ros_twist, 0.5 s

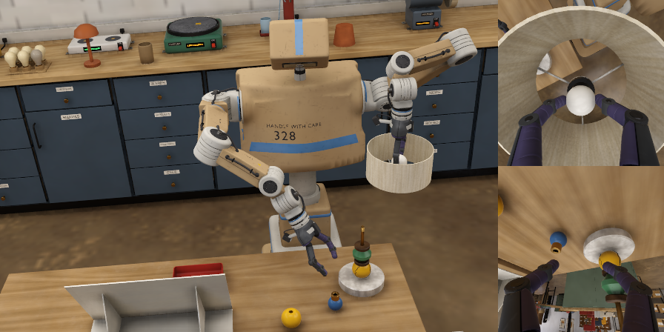R 470 26 114, 28 50 -82, -88 48 -1, 68, tips 0 -43 146, 0 42 146. L 265 276 332, 0 -1 -100, -91 42 0, 40, tips 0 28 146, 0 -29 147. Base. Camera 1934 -184 1328, -86 0 -51, 4 100 -7

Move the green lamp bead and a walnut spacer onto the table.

right_twist: {linear: {x: -0.090, y: 0.117, z: 0.040}, angular: {x: 0.00, y: -0.01, z: 0.14}}
right_gripper: {position: 0.068}
right_thumb: {thumb_x: 0.000, thumb_y: 0.000, thumb_z: 0.000}
right_index: {index_x: 0.000, index_y: 0.000, index_z: 0.000}
left_twist: {linear: {x: 0.000, y: 0.001, z: 0.000}, angular: {x: 0.00, y: 0.00, z: 0.00}}
left_gripper: {position: 0.025}
left_thumb: {thumb_x: 0.000, thumb_y: 0.000, thumb_z: 0.000}
left_index: {index_x: 0.000, index_y: 0.000, index_z: 0.000}
cmd_vel: {linear: {x: 0.000, y: 0.000}, angular: {z: 0.000}}
